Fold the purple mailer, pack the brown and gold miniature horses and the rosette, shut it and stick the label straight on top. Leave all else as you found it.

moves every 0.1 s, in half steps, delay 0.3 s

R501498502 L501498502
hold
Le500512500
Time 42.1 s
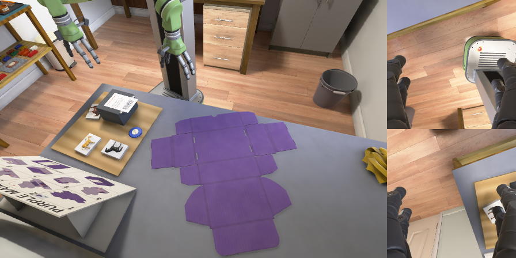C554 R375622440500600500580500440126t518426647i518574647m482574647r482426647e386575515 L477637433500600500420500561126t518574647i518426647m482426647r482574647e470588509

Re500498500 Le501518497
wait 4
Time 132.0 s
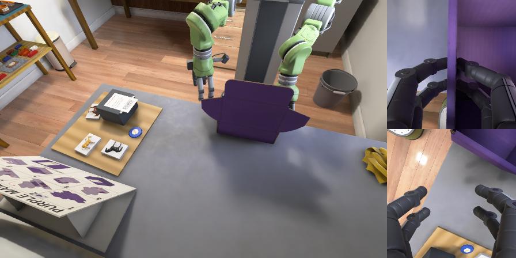C554 R503630390499600500520500402069t518457647i518542647m482542646r482457647e527584462 L574651365495592462405507529004t518511643i518492642m482493643r482513643e620599453

R499500503 Lt500491496i501517490r501492497 B546456501
B548454501
B549455501
B548456501
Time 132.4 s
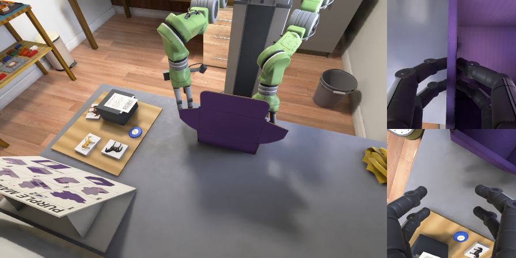C554 R482632378500600500520500402069t518457647i518542647m482542646r482457647e509584452 L553652354496592462405508529004t518512643i518492642m482493642r482513644e602599443

B545459501
B540463501
B533469501
B526475501
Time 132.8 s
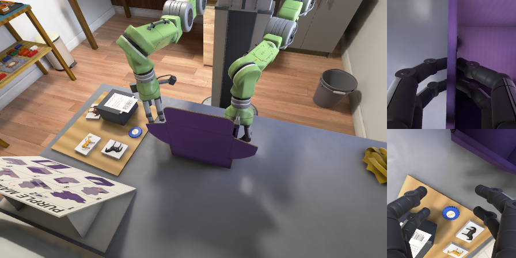C554 R458632365500600500521500402069t518457647i518542647m482542646r482457647e485584439 L529652340496592462404508529004t518512643i518492642m482493642r482513644e578599430

B518483500
B509492500
hold
hold
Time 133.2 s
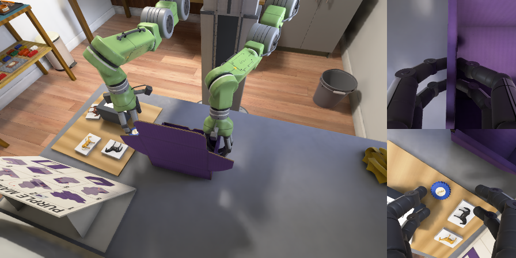C554 R442632356500600500521500402069t518457647i518542647m482542646r482457647e467584429 L513652332496592462404508528004t518512643i518492642m482493642r482513644e561599421

hold
Li501518489r501491497
Lt500488495i501521487m501515493r501487495
Lt500486493i501524484m501518490r501483493
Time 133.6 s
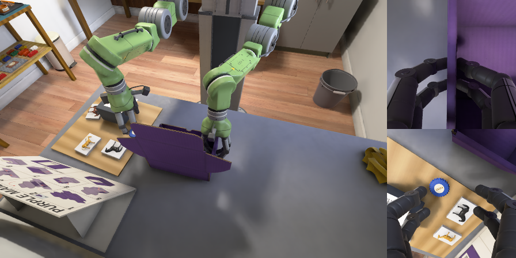C554 R442631355500600500521500402069t518457647i518542647m482542646r482457647e465584428 L513652331496592462404508528004t518512643i518492642m482493642r482514644e558599419

Lt500489495i501520487m501513493r501488496
Lt500491497i501517490m501510495r501492498
hold
Lr501491497
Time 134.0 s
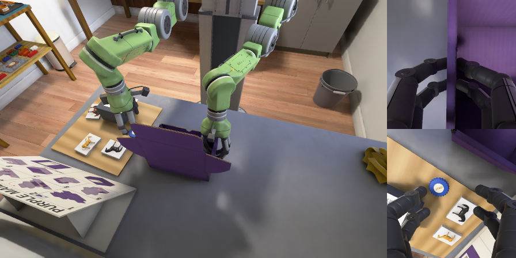C554 R441632355500600500521500402069t518457647i518542647m482542646r482457647e465584428 L512652331496592462404508528004t518512643i518492642m482493642r482513643e558599419

Lt500491496r501491497
Lt500494497i500511494m500506497r500494498
Lt500499500i500502499m500501500r500499500
Lt500501500i500499500m500499500r500501500
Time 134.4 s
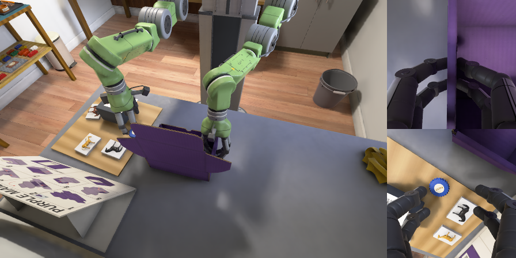C554 R441631355500600500521500402069t518457647i518542647m482542646r482457647e465584428 L513652331496592462404508528004t518512644i518492642m482493643r482514644e558599419

Lt500502500i500499500m500499500r500502500
Lt500502500i500499500m500499500r500502500
Lt500502500i500498500m500498500r500502500
Lt500506501i500492501m500491501r500505501
Lt500507501i500490502m500489502r500506501
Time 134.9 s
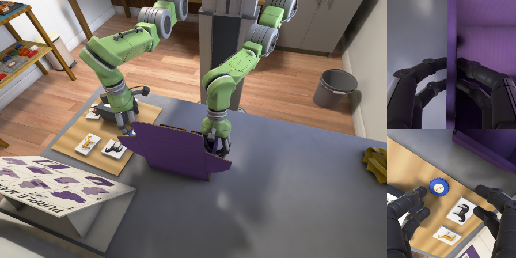C554 R441631355500600500521500402069t518457647i518542647m482542646r482457647e465584428 L512652331496592462404508528008t518514644i518490643m482491643r482515644e558599419

Lt500506502i500491503m500490503r500505502
Li500494502m500493502r500503501
Lt500502501i500496501r500502501
Li500498501
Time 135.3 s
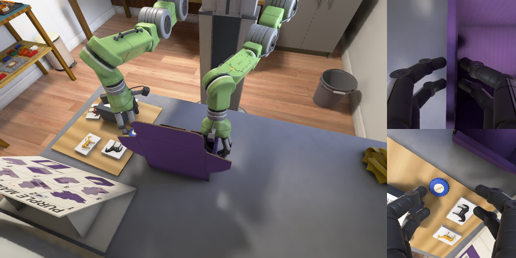C554 R441631355500600500521500402069t518457647i518542647m482542646r482457647e465584428 L512652331496592462404508528020t518520645i518483644m482484644r482520645e558599419

hold
Lm500499500
hold
L501488502503500501500
L501458504508498504500
L501434504511500507500
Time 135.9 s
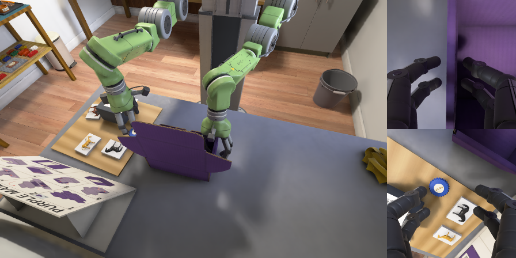C554 R441631355500600500521500402069t518457647i518542647m482542646r482457647e465584428 L512652331496592462404508528031t518523646i518477647m482477646r482523646e558599419

L499428504512504505500
L496438501515518500500t500496500i500505500m500504500r500496500e488470470
L492458496515546489500r500495500e480476456
L489478493515570481500t500496500i500505500m500504500r500495500e474480452
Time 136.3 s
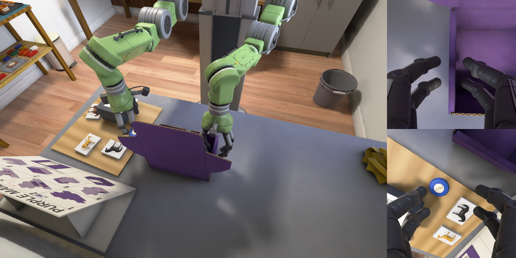C554 R441631355500600500521500402069t518457647i518542647m482542646r482457647e465584428 L512643332493594467404503529031t518523646i518477647m482477646r482523646e558596418

L487488492510580478500t500496500i500505500m500504500r500495500
L486492494506584479500t500496500i500505500m500504500r500495500
L487498498503586482500t500496500i500505500m500504500r500495500
L490500501499586484500t500496500i500505500m500504500r500495500
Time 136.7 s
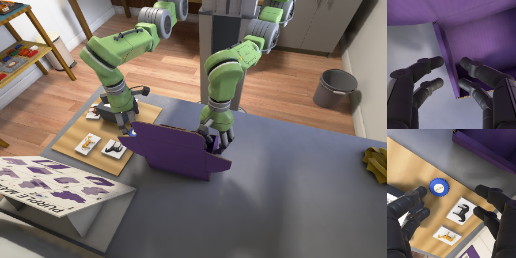C554 R441631355500600500521500402069t518457647i518542647m482542646r482457647e465584428 L510635331492598479422507562021t518519646i518482647m482481646r482519647e554591410

L492502502499586484500t500496500i500505500m500504500r500495500
L494502502500584485500t500496500i500505500m500504500r500495500
L496504501498578488500t500496501i500506500m500504501r500495500
L498510501499564490500t500496501i500506500m500504501r500495500
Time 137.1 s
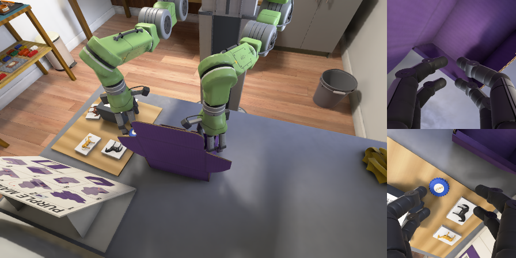C554 R441631355500600500521500402069t518457647i518542647m482542646r482457647e465584428 L508635330495599485474514595010t518514646i518488647m482485646r482513647e551589405

L499518503500536494500t500495500m500505500r500495500
L501522502499512498500t500495500m500506500
L501522502t500496498i500505498m500505498r500497499
L503530503t500495497i500508496m500507497r500495498
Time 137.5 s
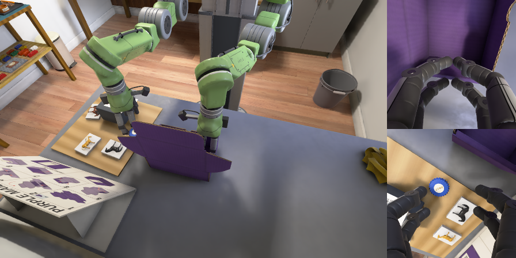C554 R441631355500600500521500402069t518457647i518542647m482542646r482457647e465584428 L507637330496599487525514596000t518509647i518494647m482490647r482507647e549590403

L503536503t500495498i500508497
L503538503r500496499
L503538503
Lt500496498i500506497r500497500
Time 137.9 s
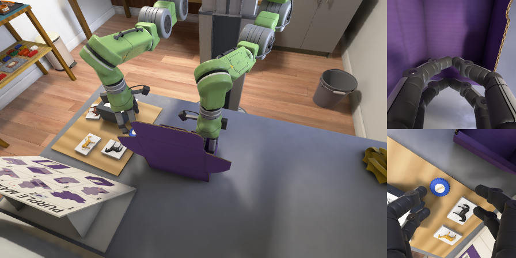C554 R441631356500600500521500402069t518457647i518542647m482542646r482457647e465584428 L506638330496599485527516595000t518507647i518495647m482491646r482503645e549592403

Lm500506499
Lr500498500
R483500507500490500500t500495500i500505500m500505500r500496500 L506528505
R442502535500464500500t500490500i500511500m500510500r500490500e494502506 L506504505e501504497
R406502561500440500500t500486500i500515500m500515500r500485500 L513480502506500505500t500498498i500504498m500505500r500500501
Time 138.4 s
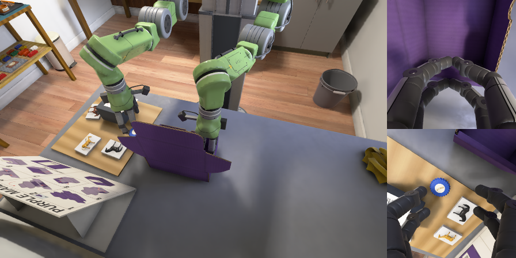C554 R441631356500600500521500402069t518457647i518542647m482542646r482457647e464584427 L506639330497599484527516595000t518507647i518494647m482491645r482503644e549592403

R389500575500430500500t500484500i500517500m500517500r500483500 L530460497506500511500t500505499i500496499m500498500r500507501
R391496579500430500500t500486500i500515500m500515500r500485500 L552446492506502519500t500513500i500486500m500488500r500516501
R391498579501430502500 L575452487508502525500t500516500i500482500m500484500r500519501
R392500576501430502500i500504499 L588458481509504529500
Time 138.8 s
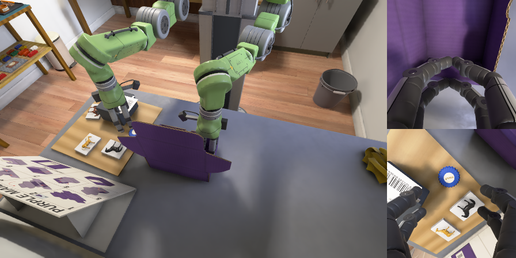C554 R430632362500600500543500410089t518447647i518552647m482552647r482448647e461585431 L507638330496599486527514595000t518507647i518494647m482491646r482504645e549592403

R391500572501430502500 L591462477510504531500t500505500m500494500
R392502570501432502500 L591462477510504531500r500502500
R396504568501436502500 L590462478510504531500
R412510559501446502500 L576466482508504525500
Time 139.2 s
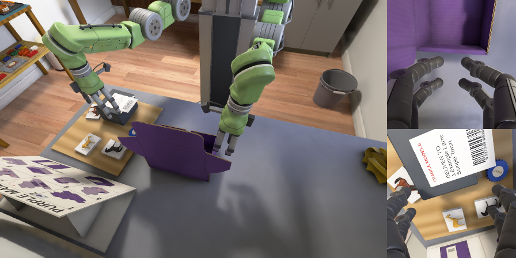C554 R407632378501600500582499442117t518434647i518567647m482567647r482433647e452589437 L521628327480598491527514595027t518523646i518479647m482478646r482522646e558589402

R439520540501466502500 L544482493504502513500t500499500i500501500m500501500r500499500
R467526521501484502500
R487516506 L501500502500500500500
hold
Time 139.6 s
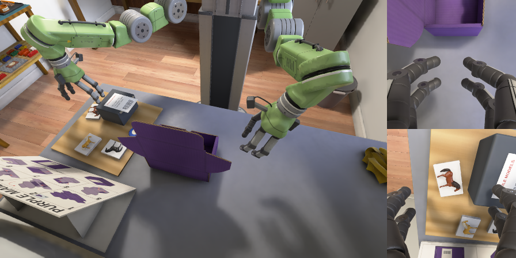C554 R385633391501600500599499484117t518433647i518567647m482567647r482433647e442591440 L538620323459591498527514595032t518524646i518476647m482476646r482524646e569583398

R502498499
hold
R501508504t500497500i500503500m500503500r500497500
R495530510500498500500 L501498502
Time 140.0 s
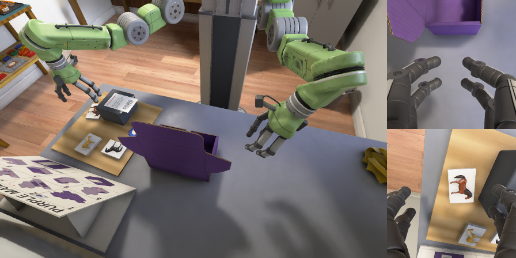C554 R381637394501600500600499491117t518433647i518567647m482567647r482433647e439594440 L539619322458591499527514595030t518523646i518477646m482477646r482523646e570583398

R492552515500496500500
R498576513
R506592513505496503500m500494503
R514598510m500488506
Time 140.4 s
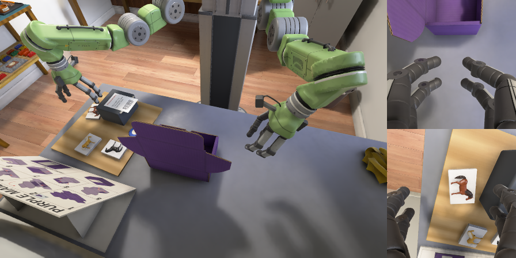C554 R380638394500600499600500491122t518431647i518569646m482571646r482431647e439595440 L539619322458591499527514595030t518523646i518477646m482477646r482523646e570583398

R497504497500500500500m500482509
R505496494501498502500m500474512 B500500500
Rm500476510
Rm500496501
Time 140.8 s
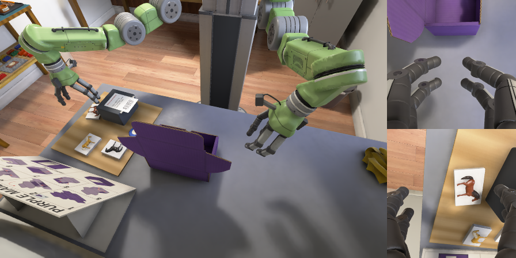C554 R376643395507600493599492490124t518430647i518570646m482588637r482430647e434595441 L539619323457590498527514595030t518523646i518477646m482477646r482523646e570583397

Rm500505498
Rt500499499i500501500m500508497r500499500
R503504510504504507500t500497499i500503500m500507498r500497500
R504512520511514509500t500497500
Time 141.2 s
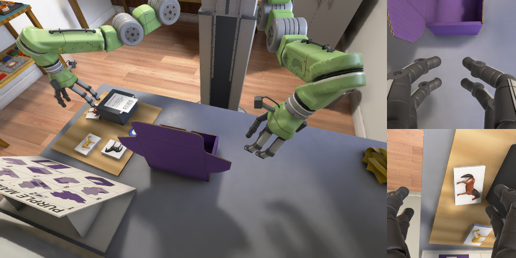C554 R376643394509599493599491490123t518430647i518570646m482563649r482430647e434594441 L539619322458591499527514595030t518523646i518477646m482477646r482523646e570583398

R508520525512516511500
R510528520m500501500
R512530511503504503500
R510524505
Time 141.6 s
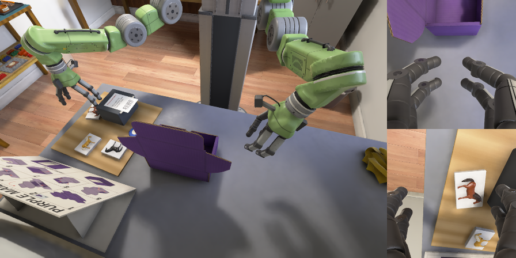C554 R377644396503600497599496486126t518428646i518573646m482572647r482427647e437596442 L539619322458591499527514595030t518523646i518477646m482477646r482523646e570583398

R509518501
R506512500
R506514498
R504518501
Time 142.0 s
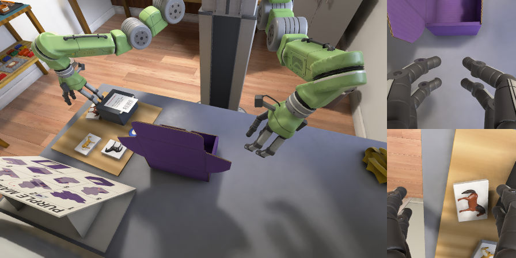C554 R379649399500600500598500481126t518427647i518573646m482573646r482427647e440600443 L539619322458591499527514595030t518523646i518477646m482477646r482523646e570583398

R503520501
R501518502
R501514502
hold
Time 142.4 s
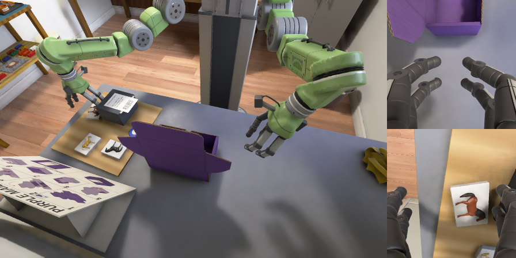C554 R379653398500600500598500481126t518427647i518573646m482573646r482427647e441602443 L539619322458591499527514595030t518523646i518477646m482477646r482523646e570583398

hold
R503498501i500499500m500499500
R502500499500498500500t500505500i500494500m500495500r500505500
R503500495500496500500t500508500i500492500m500492500r500508500
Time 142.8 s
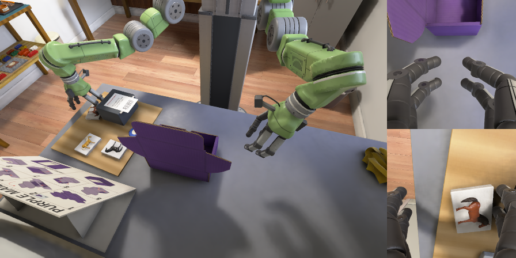C554 R379656399500600500598500481126t518427647i518573646m482573646r482427647e441603444 L539619322458591499527514595030t518523646i518477646m482477646r482523646e570583398

R503498495500494500500t500510500i500495500m500495500r500510500
R503498495500494500500t500504500i500494500m500494500r500505500
R503498497500494500500t500507500i500495500m500490500r500504500
R503500497500494500500t500507500i500493500m500493500r500506500
R503498497498494501500t500507500i500490500m500491500r500511500
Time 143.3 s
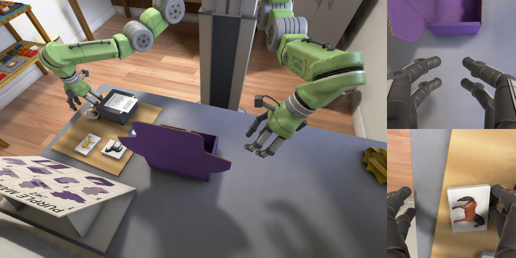C554 R380656398500600500599500483114t518436647i518565647m482566647r482435647e441603443 L539619322458591499527514595030t518523646i518477646m482477646r482523646e570583398

R503500495498494501500t500506500i500488500m500493500r500511500
R501500496500494500500t500506500i500488500m500489500r500511500
R501500496t500506499i500488500m500488500r500511499
R503500495500496500500t500506499i500487500m500488500r500511499
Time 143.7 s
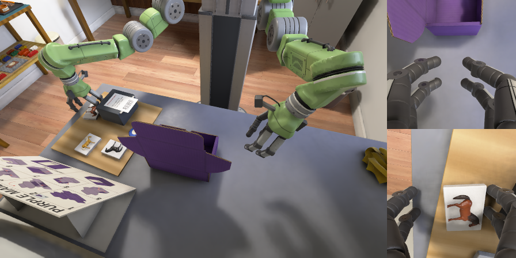C554 R380656397500600500599500488097t518444647i518557647m482557647r482443647e441603443 L539619322458591499527514595030t518523646i518477646m482477646r482523646e570583398

R503500495501494502500t500506500i500495500m500495500r500505500
Rt500507500i500495500m500495500r500504500
Rt500508500m500495500
Rt500499500i500493500m500492500r500507500
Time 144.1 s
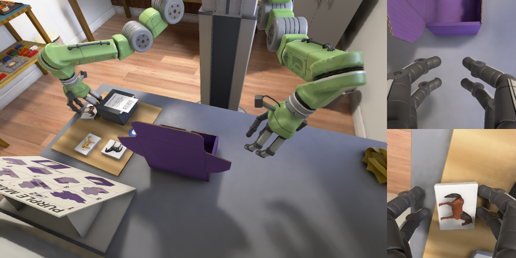C554 R380656395501600500600499491076t518452646i518544646m482545646r482457646e441603442 L539619322458591499527514595030t518523646i518477646m482477646r482523646e570583398

Rt500504500i500485499m500485499r500515499
Rt500507500i500482498m500482498r500518498
Rt500508499r500516497
Rr500517497
